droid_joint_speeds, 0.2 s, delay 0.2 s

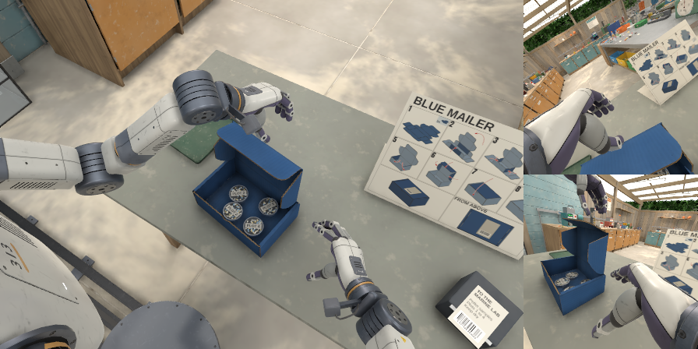R joints 64 64 -109 89 15 29 82, 490 -229 903, -5 64 -77, 81 48 34, 96, tips 15 -12 123, 21 104 125, 4 106 125, -13 106 122, -28 105 102. L joints 34 0 -34 106 -1 -86 39, 596 -16 1075, 22 -20 -95, -97 1 -23, 52, tips 15 -13 124, 21 -80 125, 4 -80 125, -12 -81 121, -27 -83 109. Torso joints 806. Base. Camera 227 -311 1656, 38 35 -86, 67 -74 -1

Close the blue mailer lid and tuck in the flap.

[0.00, 0.00, 0.00, 0.00, 0.00, 0.01, 0.00, 0.00, 0.000, 0.000, 0.000, 0.000, 0.000, 0.000, 0.000, 0.000, 0.000, 0.000, 0.000, 0.000, 0.000, 0.000, 0.000, 0.01, 0.34, -0.15, 0.10, 0.33, -0.13, 0.25, 0.46, 0.000, 0.000, 0.000, 0.000, 0.000, 0.000, 0.000, 0.000, 0.000, 0.000, 0.000, 0.000, 0.000, 0.000, 0.000, 0.000, 0.000, 0.000, 0.00]
